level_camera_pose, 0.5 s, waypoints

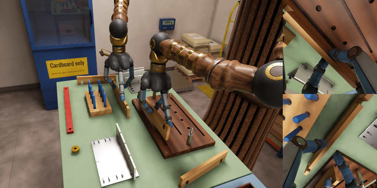R -85 528 906, 0 100 0, 98 0 18, 28, tips 0 -24 179, 146 0 157, 0 24 179, -146 0 157. L 73 532 722, -4 99 -10, 88 8 47, 5, tips 0 12 177, 121 0 175, 0 -13 178, -128 0 172. Base. Camera 1475, 3 53 84, 100 -5 0
R479632476500600500598500518028t500500500i500500500m500500500r500500500 L518633431496599490588508547005t500500500i500500500m500500500r500500500 B500500500

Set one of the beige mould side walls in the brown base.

Ri501500500 L518636431497599490589507546000t500472479i499501501m500541465r498500499
